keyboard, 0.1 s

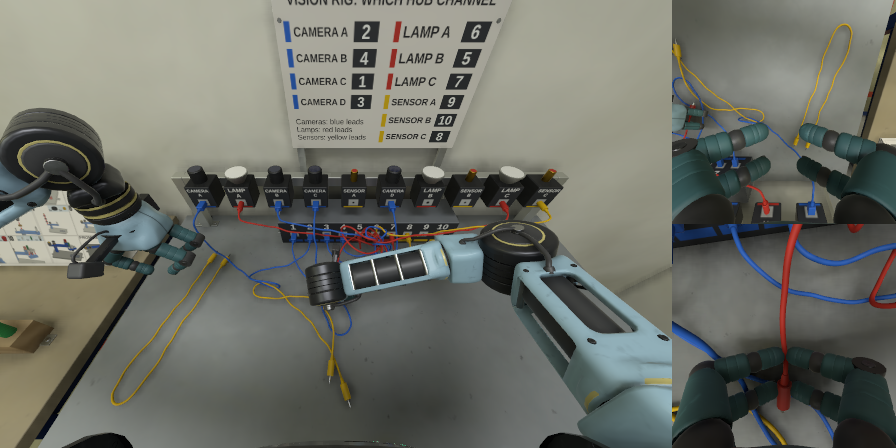R -2 564 294, 7 90 44, 99 -1 -15, 0, tips 19 -7 110, 19 10 110, -19 13 108, -19 -13 108. L -289 339 217, 1 100 0, -100 1 0, 25, tips 19 21 109, 19 -21 109, -19 -20 109, -19 20 109. Base. Head 0 47. Camera 574, 0 73 68, 100 0 0

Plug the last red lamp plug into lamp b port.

R> r1 x1 thumb 0 1 -2 index 0 -2 -3 middle 0 -2 -2 ring 0 2 -3
